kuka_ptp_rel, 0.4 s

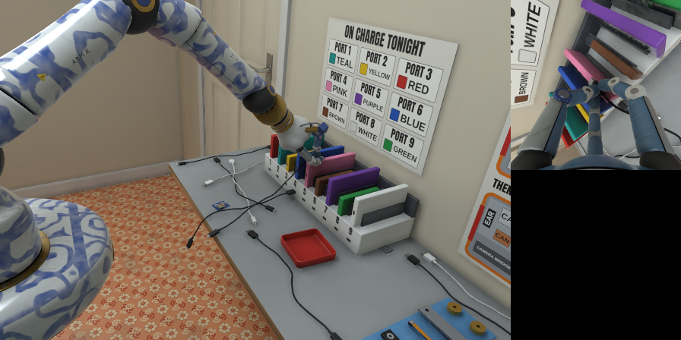R joints -27 54 -16 81 -33 4 -125, 762 155 934, 70 0 -71, -71 0 -70, 5, tips 0 -2 143, 14 5 145, -14 5 146. Torso joints 576. Base. Camera 198 -558 1367, 42 77 -47, 89 -46 4

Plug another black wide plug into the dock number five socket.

PTP_REL {A1 -0.12, A2 0.30, A3 -0.17, A4 -0.12, A5 0.04, A6 -0.14, A7 0.15}
GRIP(8.2)
SET_thumb({thumb_x 0.0, thumb_y -2.2, thumb_z 0.7})
SET_index({index_x 10.0, index_y 2.0, index_z 4.0})
SET_middle({middle_x -9.9, middle_y 1.9, middle_z 4.1})
